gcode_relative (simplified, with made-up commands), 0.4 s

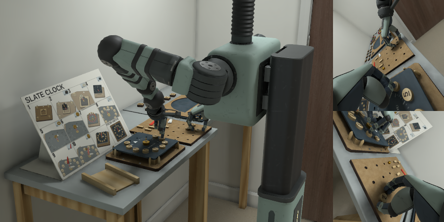R 319 -287 26, -1 1 -100, 96 27 0, 30, tips 13 18 104, 20 61 105, 5 61 105, -9 34 55. L 373 -84 58, 1 -1 -100, -35 94 -1, 0, tips 18 -37 67, 15 -38 104, 5 -36 62, -8 -34 55. Base. Camera -424 1337 741, 45 -83 -34, -88 -48 0

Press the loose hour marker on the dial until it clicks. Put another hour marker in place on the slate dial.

T1 G91 G1 X0.1 Y0.1 Z-2.9 A0.0 B0.0 C0.0 S30.3
T2 G91 G1 X-0.1 Y-0.1 Z-7.2 A0.3 B-0.2 C-0.4 S0.0
T2 M100 (index) 0.9 1.2 -0.5
